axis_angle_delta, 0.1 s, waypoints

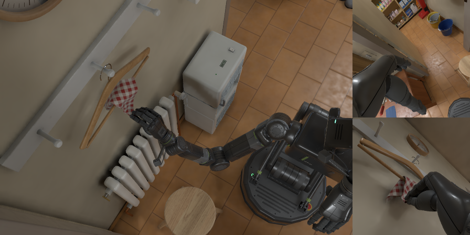R 372 -716 1241, -1 -98 20, 0 20 98, 0, tips 12 46 124, 21 49 125, 3 50 127, -12 47 121, -28 49 109. L 360 -27 1393, -9 0 -100, -100 0 9, 96, tips 15 12 123, 21 -106 124, 4 -106 125, -13 -107 122, -28 -104 102. Camera 661 -285 2447, -28 -22 -93, -52 85 -5

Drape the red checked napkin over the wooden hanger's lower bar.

right position: 0.0 -0.5 -0.3; rotation: -0.99 0.12 0.07 0.2; gripper: 0.0; thumb: 0.7 2.8 -1.4; index: -0.2 -1.6 -0.8; middle: 0.2 -1.1 -0.6; ring: 0.0 0.0 0.0; little: 0.0 0.1 0.0
left position: 0.0 0.0 0.0
